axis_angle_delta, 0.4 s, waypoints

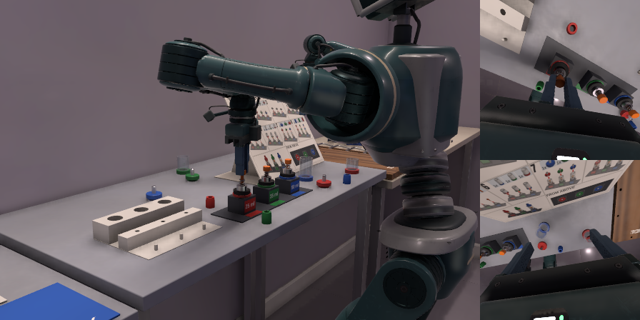R 419 -317 217, 0 0 -100, -1 -100 0, 110. L 361 141 114, 0 0 -100, 26 -97 0, 17. Base. Camera -346 1084 406, 59 -78 -22, -80 -60 0

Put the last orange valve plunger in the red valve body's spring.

left position: 0.0 0.0 -1.1; gripper: 0.0
base: 0.0 0.0 0.0
